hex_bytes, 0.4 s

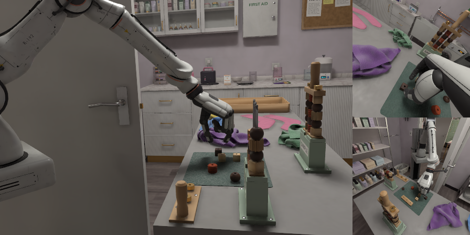R 145 313 1094, 1 99 13, 99 0 -14, 20, tips 21 38 176, 21 96 178, 9 62 105, -14 57 94, -31 56 84. Base. Camera 1187, -1 20 98, 100 5 0

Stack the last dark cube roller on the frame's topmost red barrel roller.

8177F18CB8077EE825DB9800800800800800800800800800800800800800800800800800800
